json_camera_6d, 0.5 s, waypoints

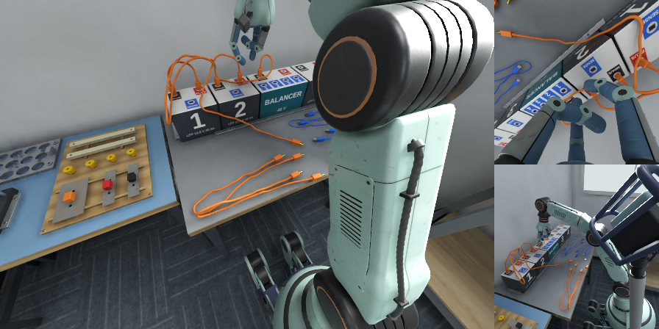R 10 -298 465, -8 46 88, -70 -66 28, 30, tips 0 29 102, 18 10 146, -18 10 147. Base. Camera 448, 0 -59 -81
{"arm": {"position": [0.010, -0.298, 0.465], "rotation": [-0.713, 0.595, -0.372, -0.697, -0.659, 0.283], "gripper": 0.030, "thumb": [0.000, 0.029, 0.102], "index": [0.018, 0.010, 0.146], "middle": [-0.018, 0.010, 0.147]}, "base": [0.000, 0.000, 0.000]}

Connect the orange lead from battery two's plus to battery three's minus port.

{"arm": {"position": [0.111, -0.184, 0.522], "rotation": [-0.513, 0.715, -0.475, -0.773, -0.145, 0.618], "gripper": 0.031, "thumb": [0.000, 0.029, 0.102], "index": [0.018, 0.010, 0.146], "middle": [-0.018, 0.011, 0.147]}, "base": [0.000, 0.000, 0.000]}
